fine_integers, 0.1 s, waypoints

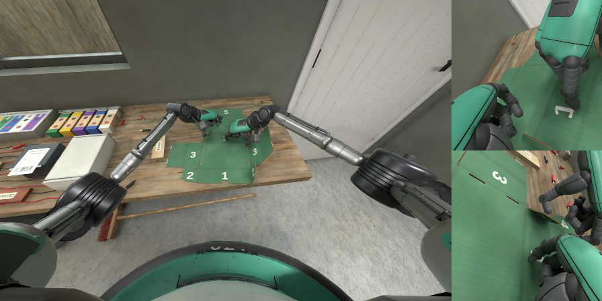R 547 -42 16, 9 -3 -100, 33 94 0, 53, tips 14 1 124, 14 94 125, 6 44 72, -10 41 64, -21 40 58. L 597 68 38, 9 -11 -99, -74 66 -14, 31, tips 15 -15 108, 16 -79 108, 6 -44 74, -10 -40 66, -22 -39 60. Base. Head 1 50. Camera 91 1 534, 62 1 -79, 2 -100 0
54710,-4231,1576,5080,30025,-203,5257,1447,141,12389,1439,9435,12467,626,4360,7230,-983,4091,6432,-2146,3973,5789,59730,6805,3775,-12593,28302,-2110,3127,1542,-1498,10794,1602,-7885,10806,610,-4364,7435,-961,-4007,6602,-2162,-3893,5990,0,0,0,157,8657

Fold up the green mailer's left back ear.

54626,-4832,-395,5056,30211,-736,4825,1557,375,12436,1527,9036,12559,628,4365,7166,-985,4092,6449,-2119,3975,5790,60178,6131,2528,-14050,27630,-1535,3118,1659,-1561,10752,1603,-7898,10811,611,-4360,7388,-963,-4001,6649,-2148,-3894,6000,-28,-16,-4,286,8522
